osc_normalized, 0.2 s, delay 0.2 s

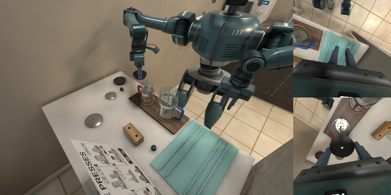R 381 -298 1028, -1 -1 -100, 79 61 -1, 74. L 348 141 1000, -1 0 -100, 4 100 0, 22. Base. Camera 873 79 1424, -60 -41 -68, -56 83 0

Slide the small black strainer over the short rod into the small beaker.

[-0.077, 0.102, -0.083, 0.000, 0.000, 0.000, -0.28, 0.000, 0.000, 0.000, 0.000, 0.000, 0.000, 0.60, 0.000, 0.000, 0.000]
